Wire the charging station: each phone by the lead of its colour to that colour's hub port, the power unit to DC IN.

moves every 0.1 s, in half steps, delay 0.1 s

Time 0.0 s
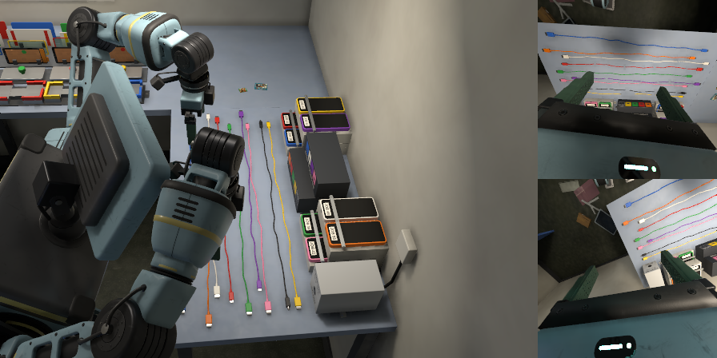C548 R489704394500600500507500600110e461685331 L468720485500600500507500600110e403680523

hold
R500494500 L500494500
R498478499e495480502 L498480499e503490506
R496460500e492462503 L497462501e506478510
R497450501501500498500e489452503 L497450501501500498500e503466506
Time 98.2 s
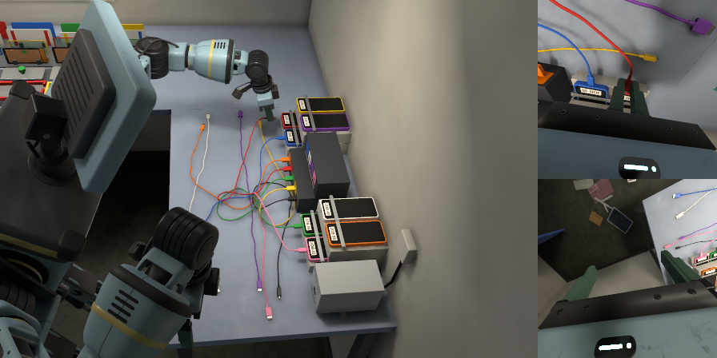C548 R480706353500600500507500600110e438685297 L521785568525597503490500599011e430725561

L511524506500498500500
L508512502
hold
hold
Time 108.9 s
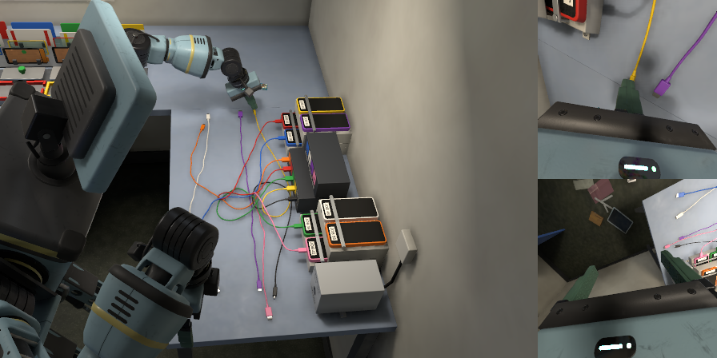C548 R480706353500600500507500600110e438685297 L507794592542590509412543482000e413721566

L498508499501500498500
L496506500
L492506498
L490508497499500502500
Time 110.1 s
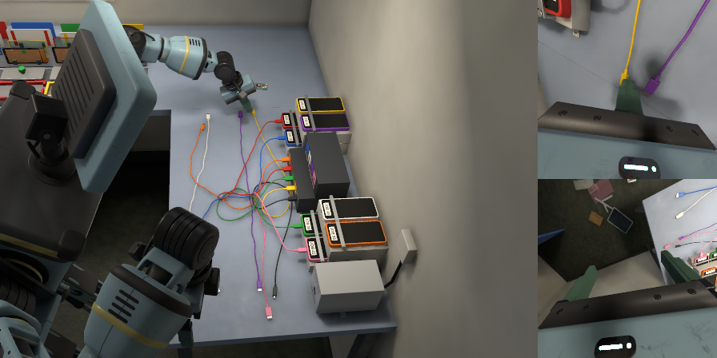C548 R480706353500600500507500600110e438685298 L503795592542590509411543482000e410719566

L509470500507494538500
L512470502515492549500
L513474500521494551500e597524474
L508482497517496545500
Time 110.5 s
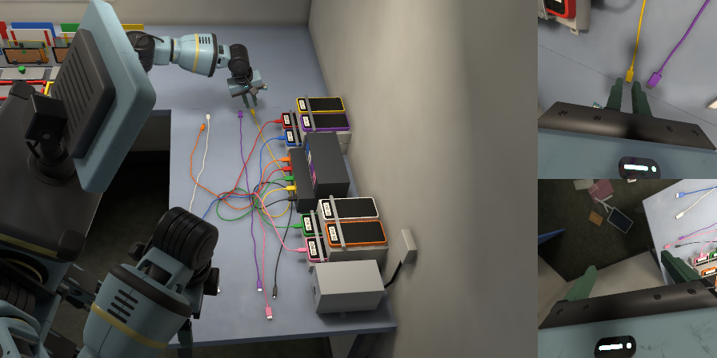C548 R480706353500600500507500600110e438685298 L505789592515597517404518481017e425724563

L505488496513498532500
L499498497507498517500
hold
hold
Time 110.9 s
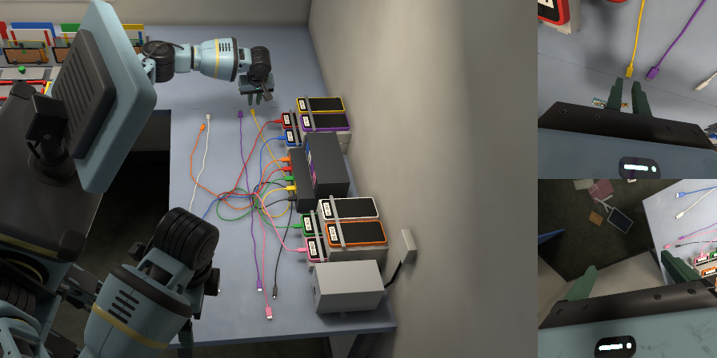C548 R480706353500600500507500600110e438685298 L505787591495597525402500480017e433726560

hold
hold
hold
L498524499502498501500
L498548499501494503500
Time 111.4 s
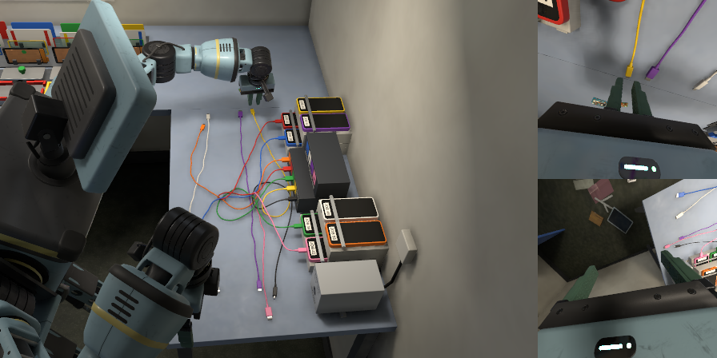C548 R480706353500600500507500600110e438685298 L505788591495597526402500479017e433726560

L498552499
L500538500
L499522502
L500512500501500498483
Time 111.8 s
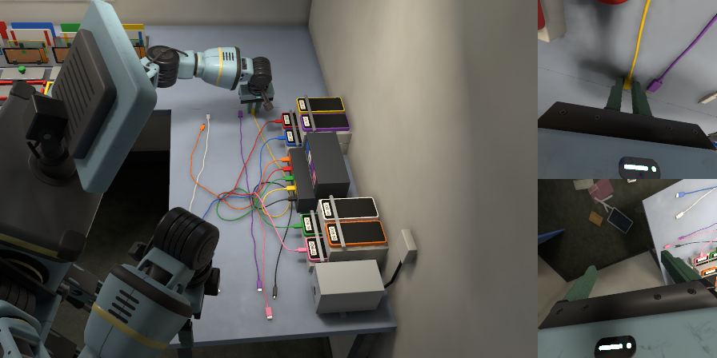C548 R480706353500600500507500600110e438685298 L505797591493597525403499477017e435729558

hold
L498504499
hold
L498500499
L498484499499502502500
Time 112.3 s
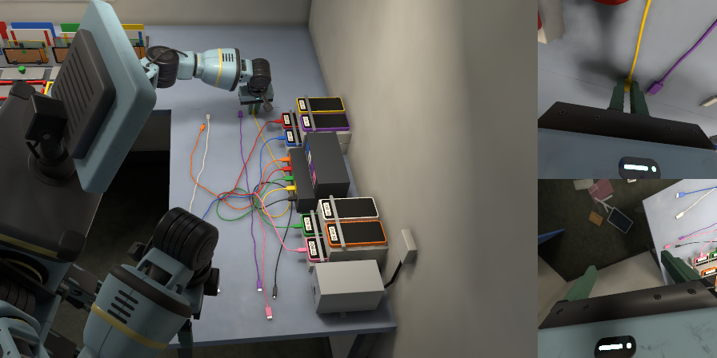C548 R480706353500600500507500600110e438685298 L505797591494596526403500477011e435729558

L500466500500508500500
L500450500498522499500
L500444500500536500500
L500442500500546500500
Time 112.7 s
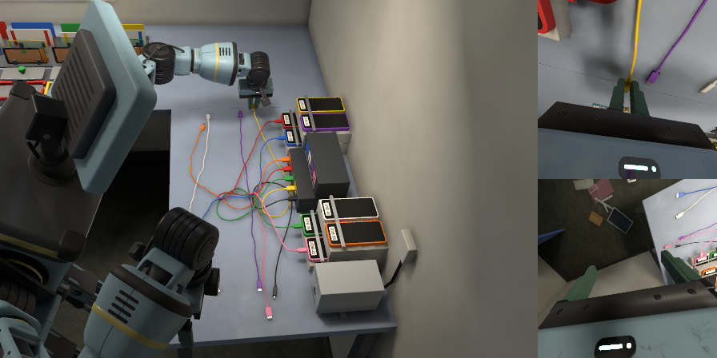C548 R480706353500600500507500600110e438685298 L505788591498596526400500492011e431726561

L501442498499550502500
L504440497499552502500
L507442495500552500500
L512444490498552499500
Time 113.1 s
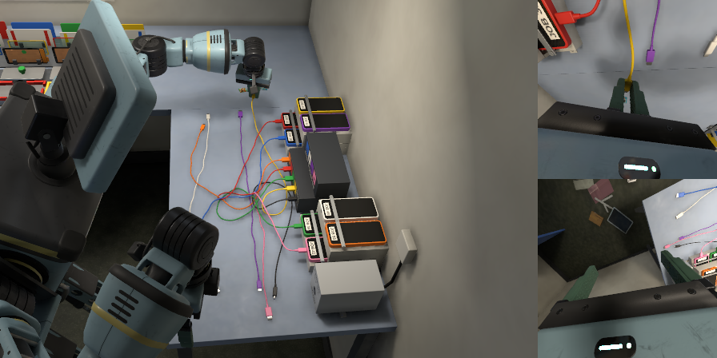C548 R480706353500600500507500600110e438685298 L506775591508596525405500530011e425722563

L520448483498552499500
L531458475500552500500
L539470468500552500500
L542482463499550502500e524494492
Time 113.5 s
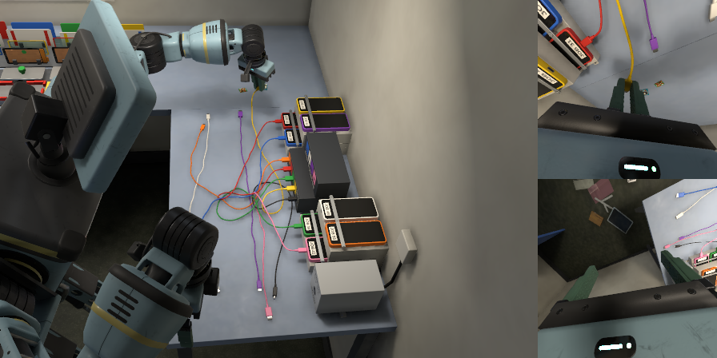C548 R480706353500600500507500600110e438685298 L512766586517597520424500564011e426721563

L544488462500550500500
L547494461500552500500
L546502463500552500500
L548510464500552500500
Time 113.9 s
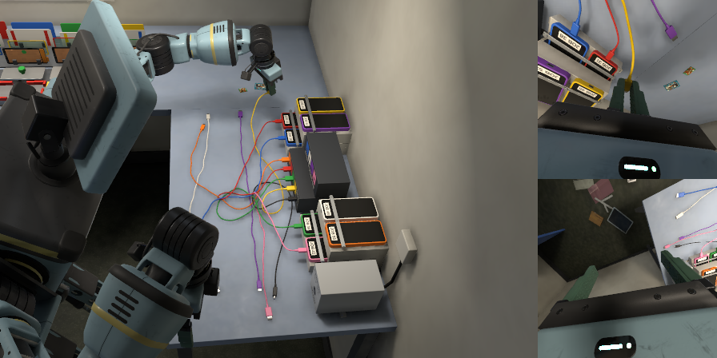C548 R480706353500600500507500600110e438685298 L521764577523597512453500588011e433721560

L546516468501550498500
L540520476501544498500
L533522484500534500500
L527524487500522500500
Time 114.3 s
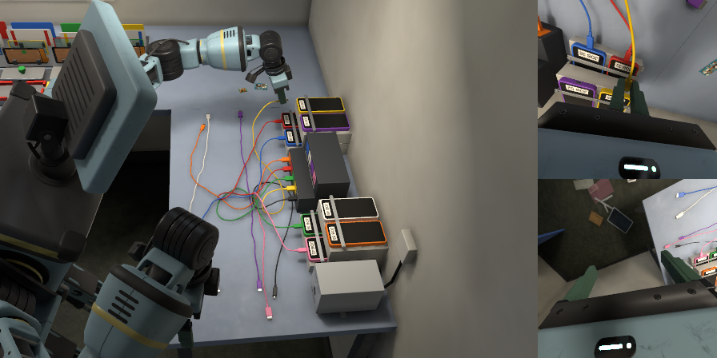C548 R480706353500600500507500600110e438685298 L530768572526597504484500599011e440723556

L524526488500510500500
L516518495
L509510500
L502502501500500500500
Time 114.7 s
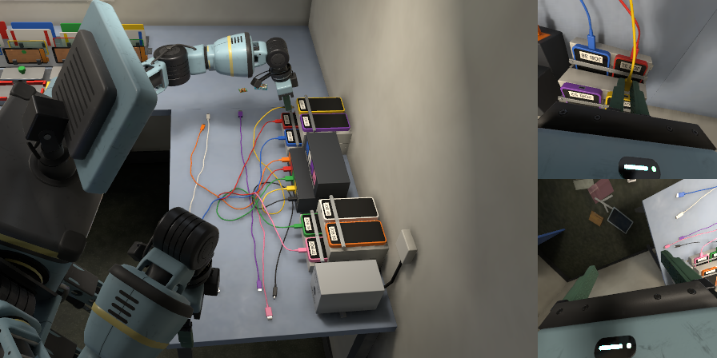C548 R480706353500600500507500600110e438685298 L534772571526597503488500599011e444724554

L500500500
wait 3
L504500505
L510500507501500498500
L511500506
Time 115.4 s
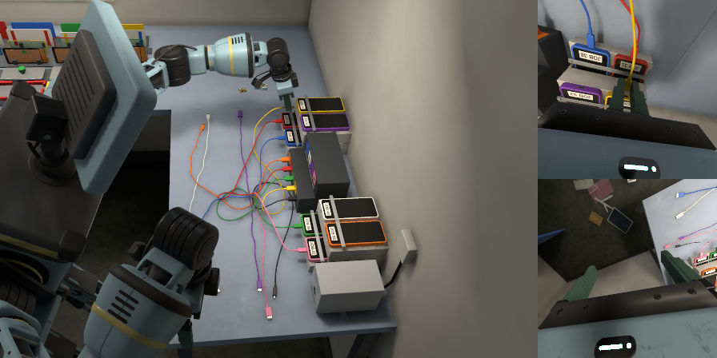C548 R480706353500600500507500600110e438685298 L535772571526597503489500599011e445724553

L512500504
L515500501
L518500500499500497500
L521502502500500496500
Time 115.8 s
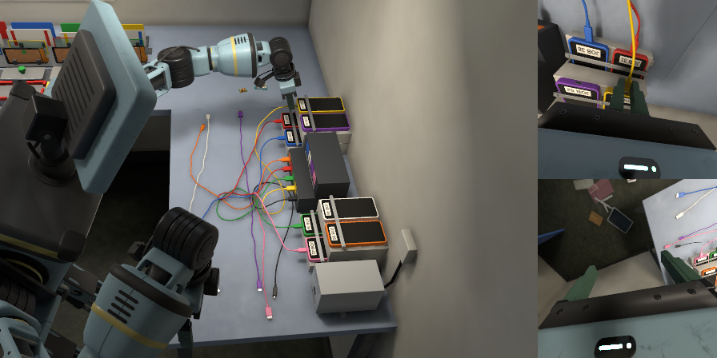C548 R480706353500600500507500600110e438685298 L537772572526596503488500599011e448724551

L523502503501500494500
L523502503
hold
L508502502501500498500
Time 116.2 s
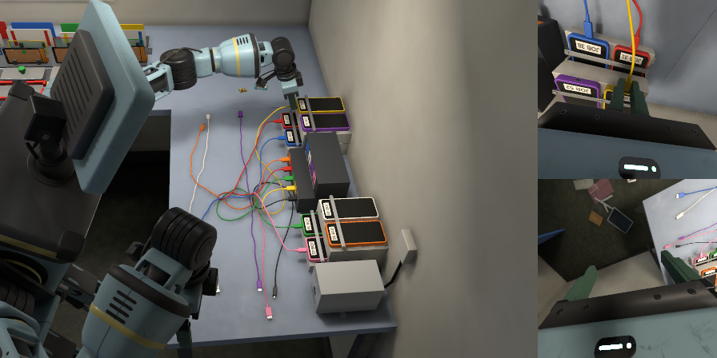C548 R480705353500600500507500600110e438685298 L538772572527596503489500599011e450724550

L500502500500500500500
L498500499499500502500
hold
hold
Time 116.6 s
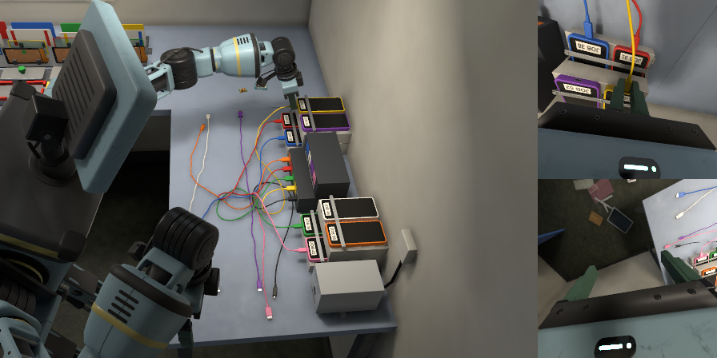C548 R480706353500600500507500600110e438685298 L538772572526597503489500599011e449724550

L500502500500500500510
L500502500500500500506
hold
hold
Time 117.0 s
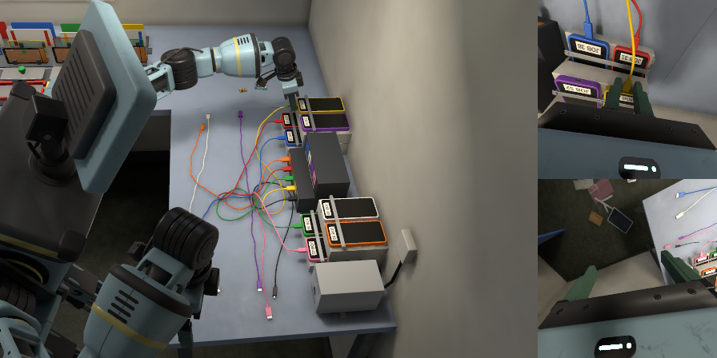C548 R480706353500600500507500600110e438685298 L538772572526597503489500599017e449724550

L498496499
L494484499
L487470500500498500500
L473460504500482500500
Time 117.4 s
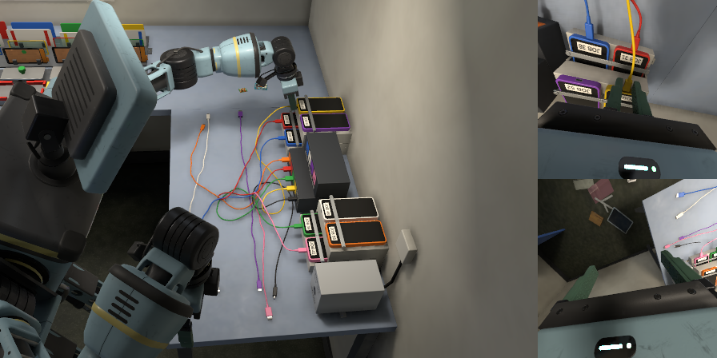C548 R480706353500600500507500600110e438685298 L537770572526597503489500599017e448723552

L462458507500464500500e461480527
L451472513500454500500
L444490516500452500500
L442504520499450502500
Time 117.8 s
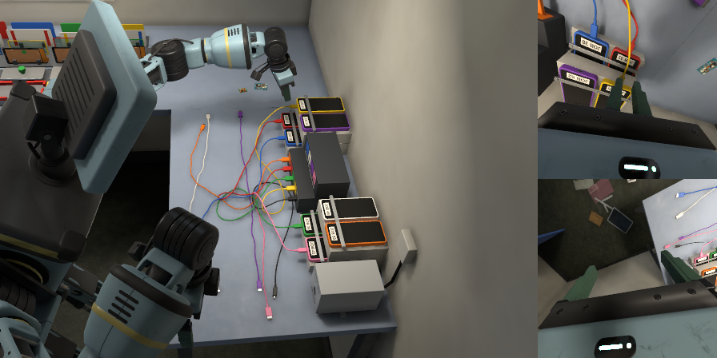C548 R480706353500600500507500600110e438685298 L528763574524597510463500593017e438721558

L444508520500448500500
L441510521500448500500
L441510521500450500504
L444516520499450502500
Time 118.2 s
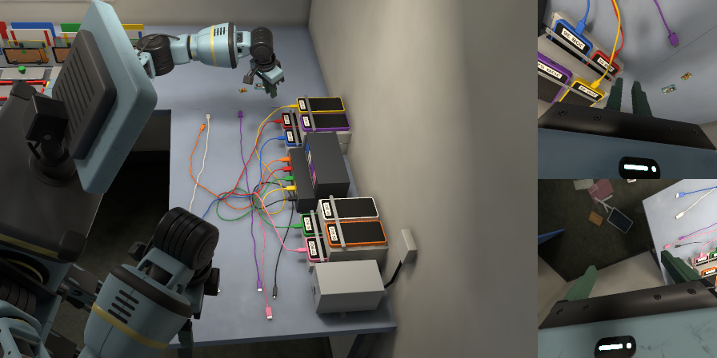C548 R480706353500600500507500600110e438685298 L516765578519596518431500572017e427720562

L447522520499448502500
L450528519500448500500
L452534518500450500500
L459542514500450500500
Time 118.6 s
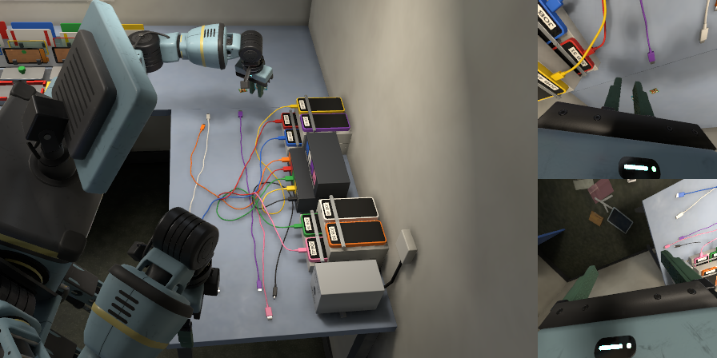C548 R480706353500600500507500600110e438685298 L505770583511597524409500541021e421720564

L464546513500450500500
L472548510500452500500
L476546508500458500500
L479542505500470500500
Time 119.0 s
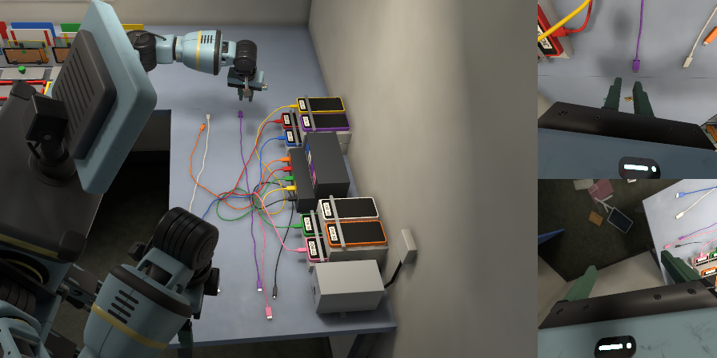C548 R480706353500600500507500600110e438685298 L497780585502597526400500506021e419722565

L482534504500482500500
L489522503500492500500
L495512504
hold
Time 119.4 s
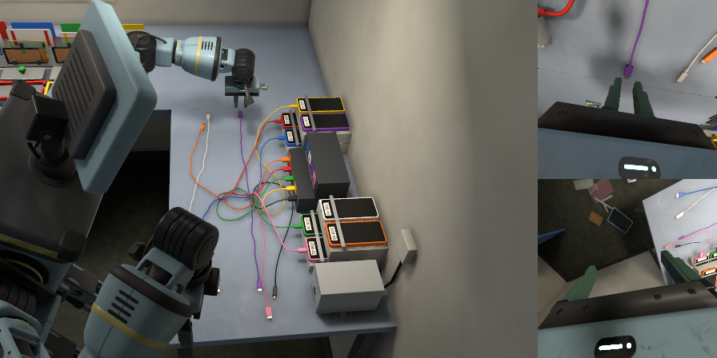C548 R480706353500600500507500600110e438685298 L494786586499597526400500494021e419722565

hold
hold
L500526500
L500550500
